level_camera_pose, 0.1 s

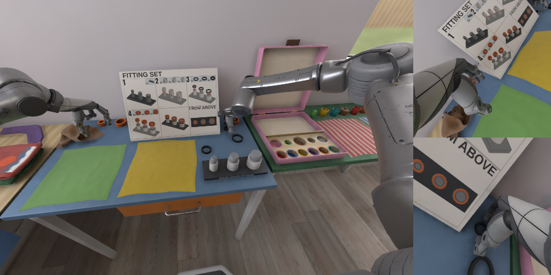R 106 485 606, 0 100 0, -14 0 99, 28, tips 15 20 122, 17 81 124, 6 47 80, -11 43 71. L -420 367 460, 0 100 0, -38 0 -93, 67, tips 12 -10 134, 26 -93 136, 7 -93 135, -11 -44 71. Base. Head -8 42. Camera 1249, 0 67 74, 100 0 0
R526621401500600500486500599028t500500500i500500500m500500500r500500500 L395592365500600500462500407067t500500500i500500500m500500500r500500500 B500500500 E500500

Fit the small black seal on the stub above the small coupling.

R527622401500600500486500599023t501504500i501496500 Lt499500500r500499499 E501500
